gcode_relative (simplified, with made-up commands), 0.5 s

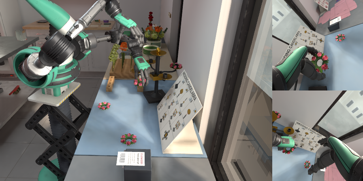R 452 -40 469, -1 0 -100, 100 0 -1, 96, tips 15 -12 123, 21 106 124, 4 106 125, -13 107 122, -28 104 102. L 483 82 214, 3 -3 -100, -68 73 -4, 75, tips 15 -3 124, 24 -92 125, 6 -93 125, -10 -41 60, -22 -41 54. Base. Camera 718 -1024 743, -20 86 -46, 97 23 1

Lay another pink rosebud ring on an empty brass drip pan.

T2 G91 G1 X-34.0 Y95.4 Z58.7 A0.0 B0.0 C0.0 S60.0
T2 M100 (thumb) -0.7 -0.2 -0.9
T2 M100 (middle) 0.7 -0.2 -0.9
T2 M100 (ring) 0.1 -0.9 -1.2
